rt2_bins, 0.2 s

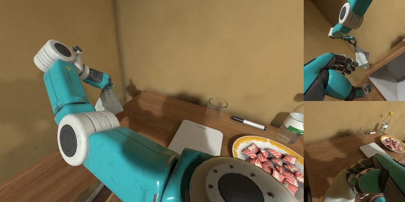R 428 -344 1025, 41 -47 -79, -84 -53 -12, 0, tips 9 31 79, 13 39 82, 3 40 82, -8 35 81, -18 36 72. L 290 -8 860, 8 -82 -56, -26 52 -81, 34, tips 10 -9 82, 14 -53 83, 2 -53 83, -8 -54 80, -18 -55 72. Head -60 33. Camera 92 -77 1223, 42 -73 -55, -87 -50 0

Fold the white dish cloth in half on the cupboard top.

0 128 128 128 128 128 128 255 128 128 128 128 128 128 128 128 128 128 128 128 128 128 128 128 128 128 128 128 128 116 128 128 128 128 128 128 128 128 128 128 128 128 128 128 128 128 128
